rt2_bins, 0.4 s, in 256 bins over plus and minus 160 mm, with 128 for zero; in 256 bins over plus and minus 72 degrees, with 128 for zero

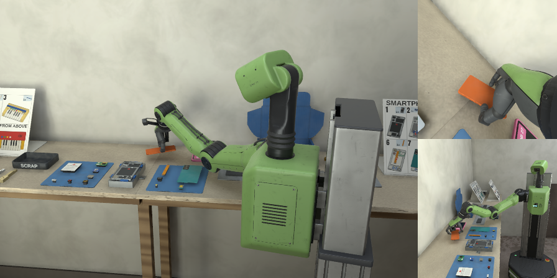R 607 -589 42, -1 -1 -100, 48 -88 0, 31, tips 15 15 110, 16 79 111, 6 44 67, -10 42 59. Base. Camera -48 934 675, 26 -90 -34, -96 -28 0

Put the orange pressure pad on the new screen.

0 128 128 154 128 126 128 212 127 131 128 128 125 127 128 129 126 128 128 126 128 128 128
